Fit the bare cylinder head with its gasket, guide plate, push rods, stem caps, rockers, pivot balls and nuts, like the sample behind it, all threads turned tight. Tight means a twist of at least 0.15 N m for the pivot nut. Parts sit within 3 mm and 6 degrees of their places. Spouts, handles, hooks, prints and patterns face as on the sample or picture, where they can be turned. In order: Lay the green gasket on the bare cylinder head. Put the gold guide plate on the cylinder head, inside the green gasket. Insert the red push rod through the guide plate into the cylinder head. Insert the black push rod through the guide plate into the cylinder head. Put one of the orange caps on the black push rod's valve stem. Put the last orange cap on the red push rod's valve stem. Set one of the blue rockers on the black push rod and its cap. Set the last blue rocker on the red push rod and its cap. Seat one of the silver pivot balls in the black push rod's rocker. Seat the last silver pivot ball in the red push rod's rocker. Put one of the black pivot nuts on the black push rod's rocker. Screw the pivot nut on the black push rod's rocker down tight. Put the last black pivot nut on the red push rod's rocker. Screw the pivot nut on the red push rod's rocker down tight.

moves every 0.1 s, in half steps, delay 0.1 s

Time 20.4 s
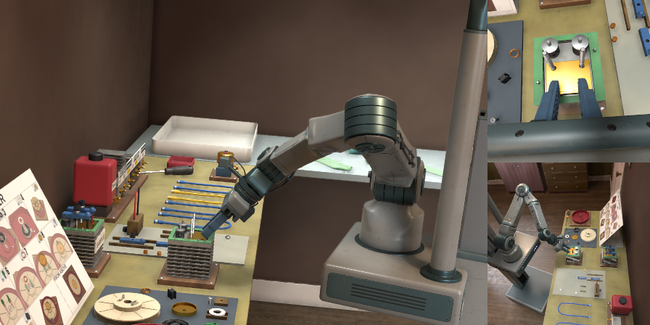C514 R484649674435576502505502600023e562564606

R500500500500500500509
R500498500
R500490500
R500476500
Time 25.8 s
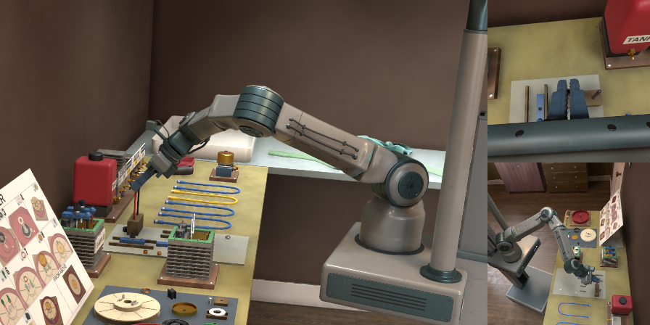C514 R433641738433575504505499600003e510572662

R518446479e523466476
R538458455e533460455
R553468434e547456435
R564474422499500498500e558456426
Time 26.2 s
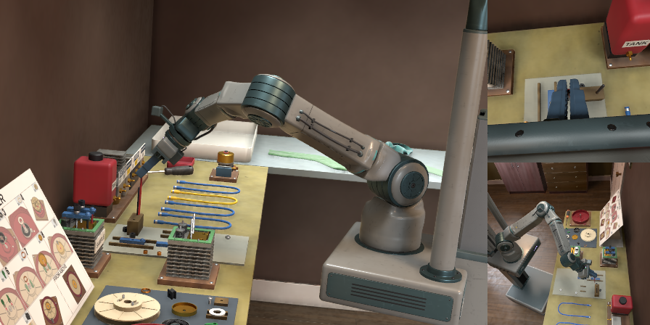C514 R440631730433574504505499600003e518563653

R568474420e565458426
R568476420e570460428
R567476418e576460429
R567476418e582464432
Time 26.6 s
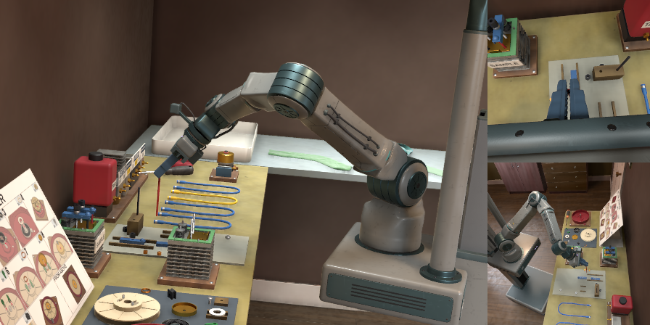C514 R453626713434575504505500600003e532554638

R567476418e588468433
R568478420501500497500e592474435
R568476420e598478438
R566480421e602484441
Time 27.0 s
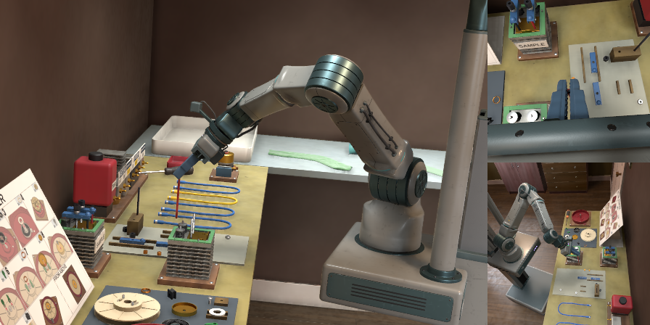C514 R466622699434575504505500600003e546550628

R566484421e604492444
R560492427e596502449
R551504438
R532514461
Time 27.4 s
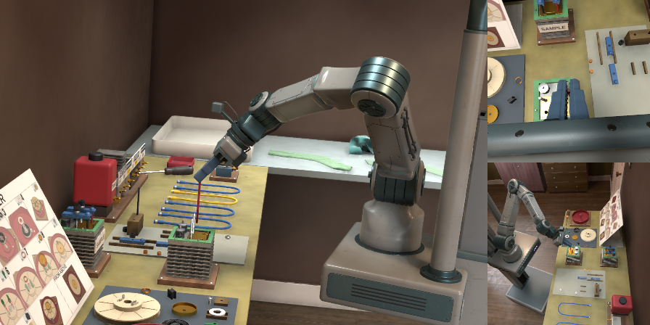C514 R480619682435575504505500600003e570548614

R516518480
R506514494
R502506499
hold
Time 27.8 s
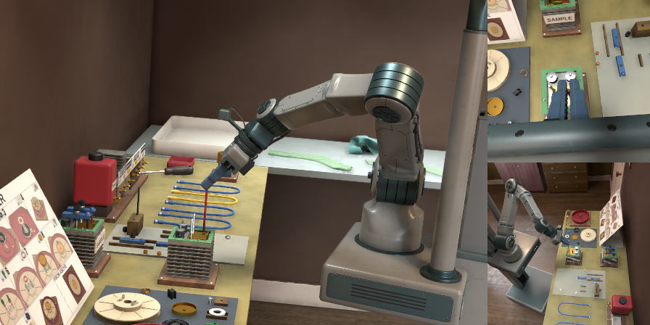C514 R482622679435576504505500600003e573550612

hold
R498506501
R498512501
R501516502
R501516502
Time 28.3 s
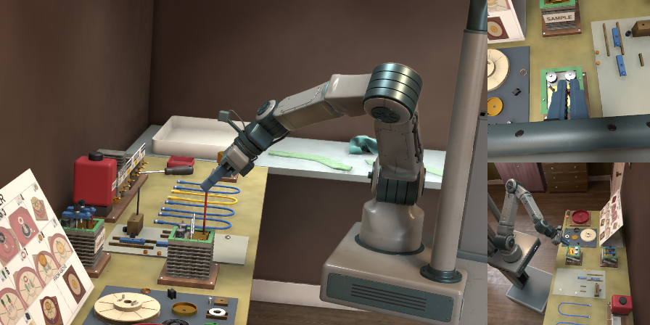C514 R482623679435576504505500600003e572550612

R501526502
R498540501
R500554500e468532487
R500562500e462540484
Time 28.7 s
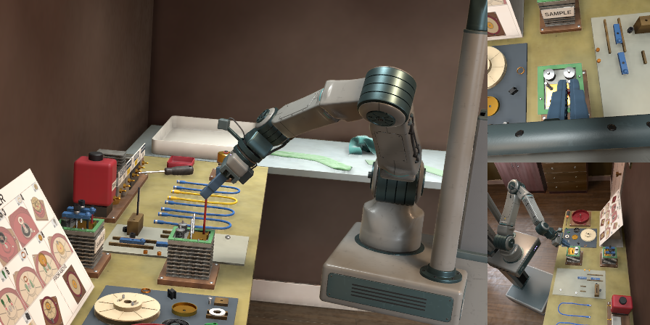C514 R482629679435576504505500600003e569552612

R500560500e463542486
R501554502e466540488
R503542501e475534490
R503532501e481524493
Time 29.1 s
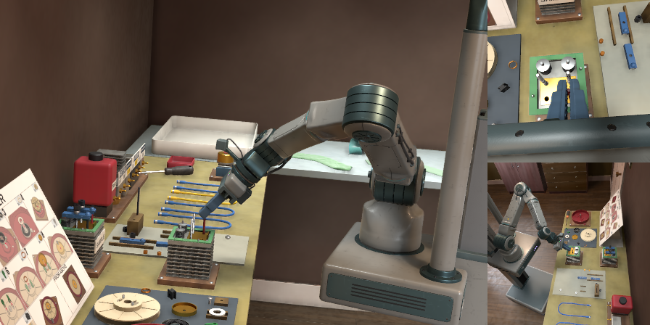C514 R482642679435576504505500600003e560562608

R500520500e488514496
R500512500e493510500
Re497504499
hold
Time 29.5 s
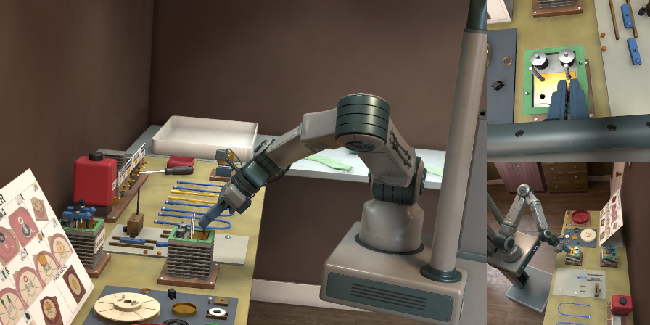C514 R482646679435576504505500600003e559564607

hold
hold
R500500500499500498513
hold
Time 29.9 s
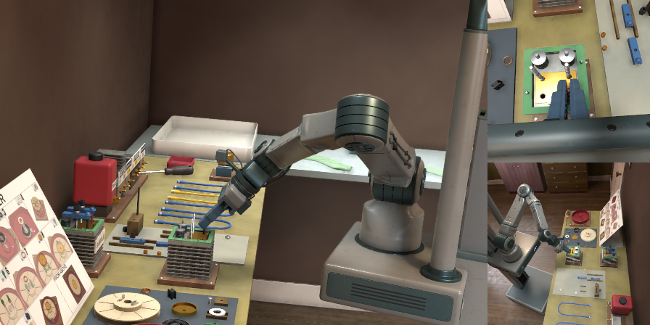C514 R482646679435576504505500600004e558564607

R498500501500500500500
hold
R500498500
R501488502
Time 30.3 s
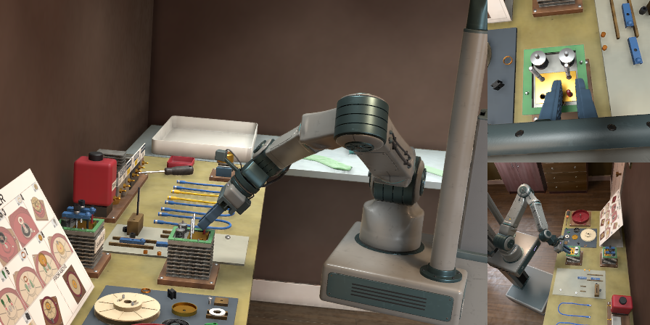C514 R482646679435576503505500600016e558564608

R501476502
R500456500e529466508
R498440504e533458515
R484436524
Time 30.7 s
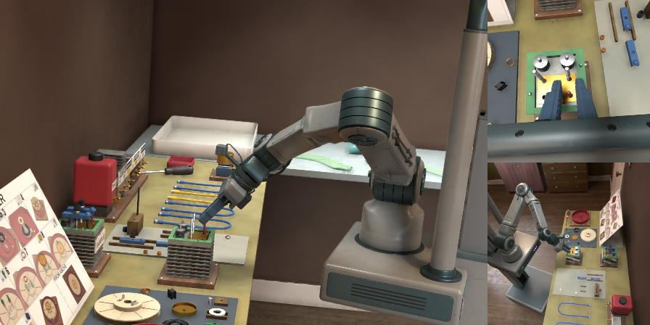C514 R482639679435576503505500600016e563558610

R464446548
R446470572
R440490582e407500556
R439504588501500502500e399514561
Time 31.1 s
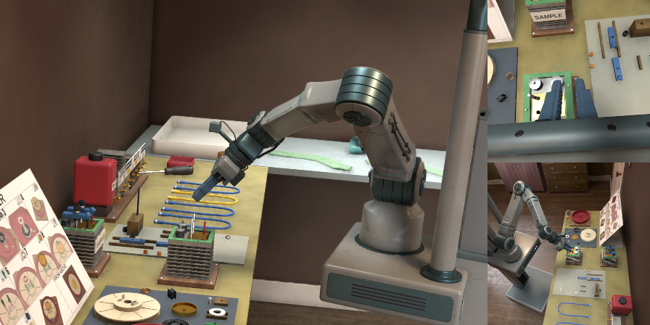C514 R476630688435576503505500600016e557553617

R438510589501500502508e402518566
R438512589e407522570
R438512589e415526572
R438512589499500503500e421528573
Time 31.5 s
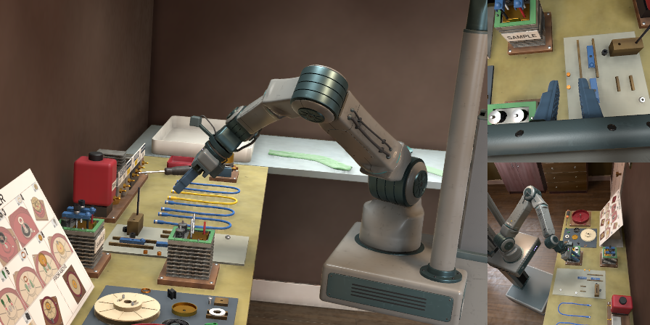C514 R461632708435576504505500600024e532557634

R438512589e427530576
R440512589e433532577
R439512588e440534578
R439512588e447534581
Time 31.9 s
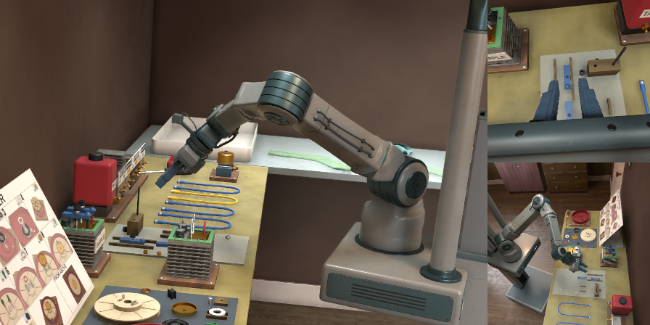C514 R448635726434575503505500600024e518564650

R438514586e452538582
R444516580e458540576
R453518567e467538563
R468516546
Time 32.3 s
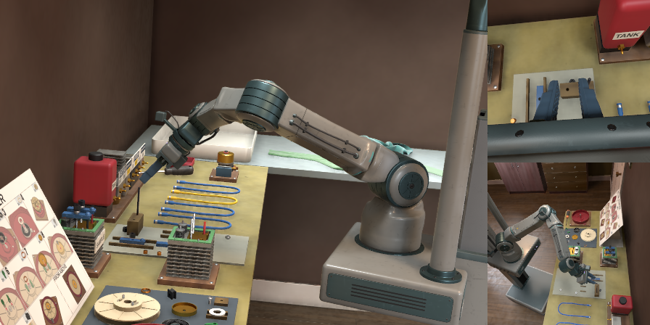C514 R436638743434575503505500600024e509572666

R483516525499500503500
R492510510
hold
R499498498
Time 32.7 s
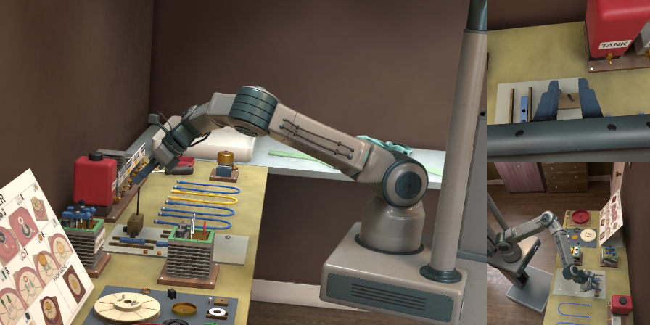C514 R433640749433574503505500600024e508574670

hold
hold
hold
R503506501
R503514501
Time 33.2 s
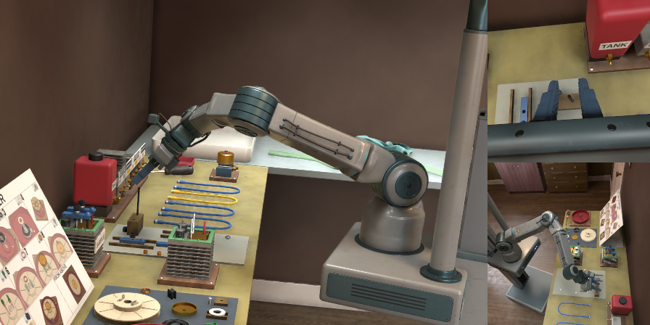C514 R433640748433574503505500600024e508574670

R504524502
R504530502
R503528501
R501520502e495516496
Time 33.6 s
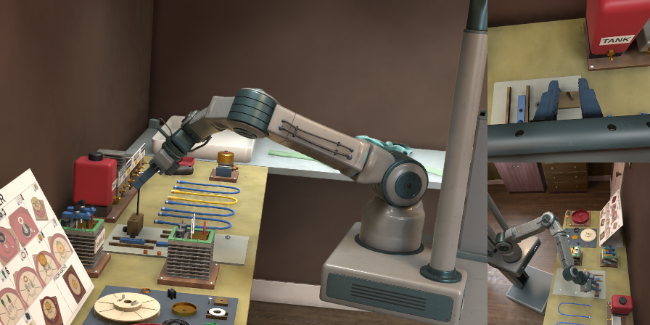C514 R433644748433574503505500600024e507575670

R500510500
R500504500
hold
R501500502500500500476
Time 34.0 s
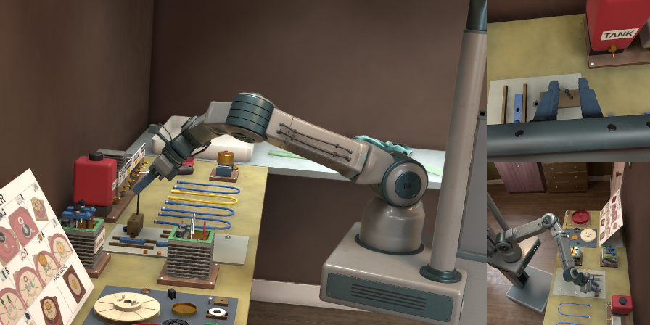C514 R433647748433574503505500600024e506578670

R500500500
hold
hold
hold
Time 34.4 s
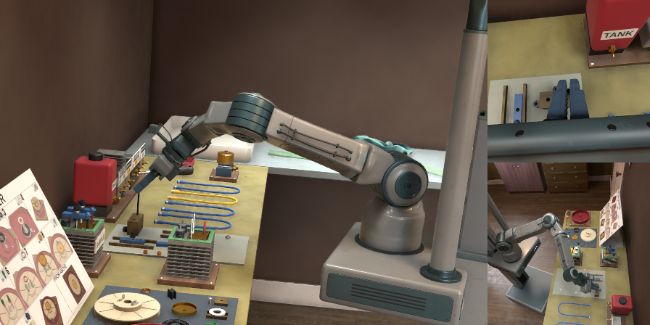C514 R433647748433574503505500600003e506578670

hold
R500488500
R500474500
R500454500
R502442499e514472492
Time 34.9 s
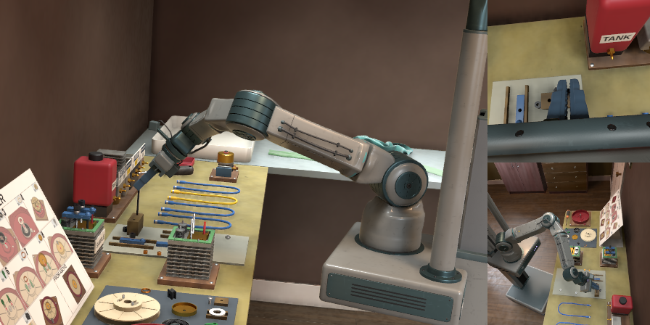C514 R433644748433574503505500600003e507576670

R509440487e518468479
R519446469e523464465
R533452444e534456441
R545458422502500499500e545452422
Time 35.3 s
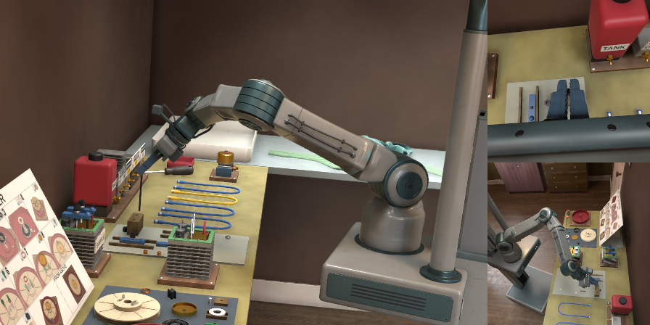C514 R436632744433574503505500600003e510569666

R552462410e555452414
R554462409e560454415
R555464411e567458418
R554464409e573460421
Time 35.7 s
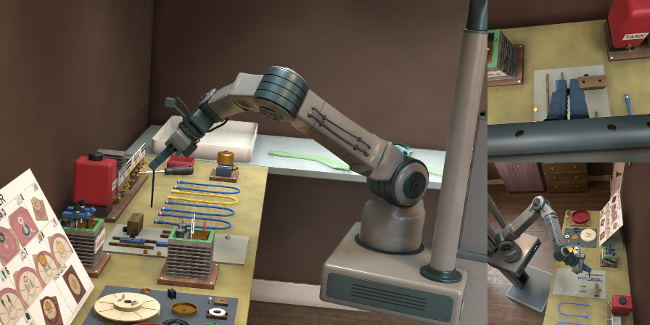C514 R448623724433574504505499600003e524558646

R555464407499500498500e579464422
R554462409e584468424
R554464409e589474428
R554464409e595480429
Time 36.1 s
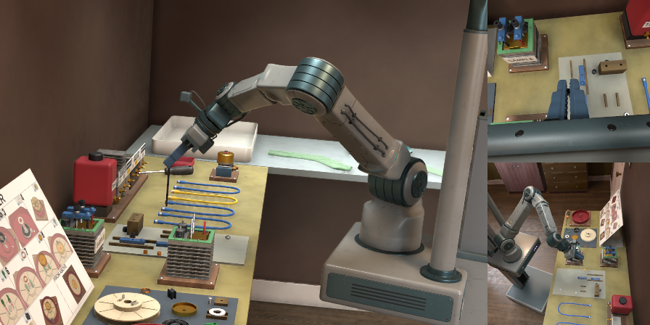C514 R459616706434575504505500600003e541551630

R554464409e599486431
R554464409e602494434
R554466409e603504435
R554474409501500497500
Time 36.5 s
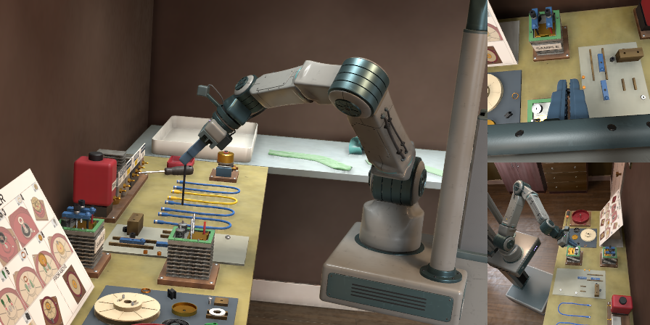C514 R469610689434575504505500600003e557549620

R554500412
R551528419
R536554440
R519568467e517536471
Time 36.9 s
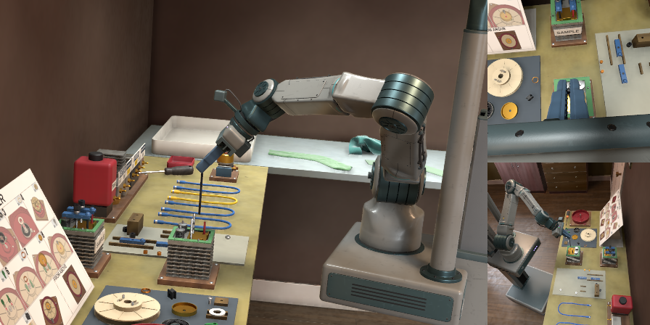C514 R481613671434575504505500600003e579555606

R507560489
R503540498
R503518501
hold
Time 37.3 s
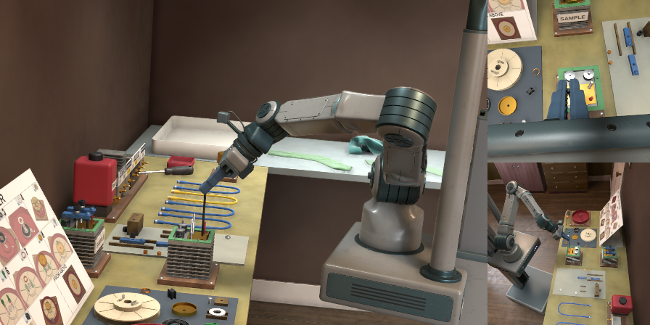C514 R482622669435576504505500600003e578559604

hold
hold
R498504501
R497510499
R500514500
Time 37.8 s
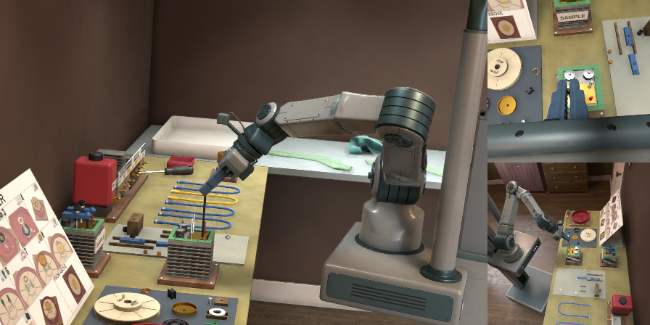C514 R482623669435576504505500600003e577560603

R500518500
R501528502
R501540502
R500552500e476532489
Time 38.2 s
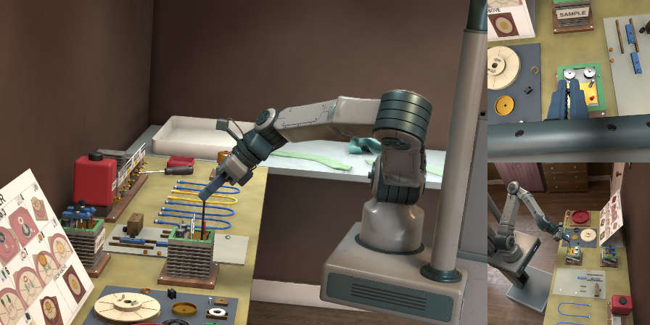C514 R481628669435576504505500600003e575562603

R500560500e473540486
R500562500e473542486
R501556502e476538489
R501542502e480532491
